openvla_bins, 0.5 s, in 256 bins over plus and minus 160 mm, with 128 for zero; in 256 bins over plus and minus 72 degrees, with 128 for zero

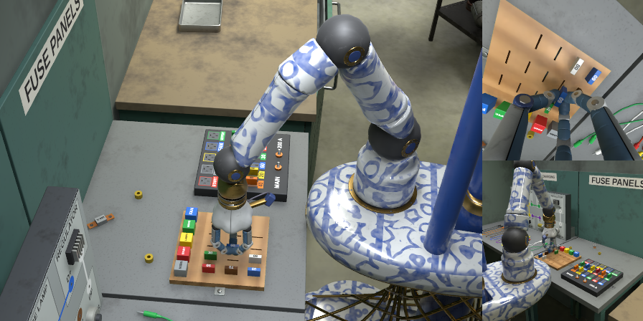R -19 195 1488, 0 75 67, -7 66 -74, 3, tips 0 -13 146, 5 6 145, -5 6 144. Base. Camera 1212, 1 -74 -68

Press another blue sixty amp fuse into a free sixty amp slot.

138 70 156 128 128 128 82 128 130 127 126 128 125 129 127 126 128 128 128
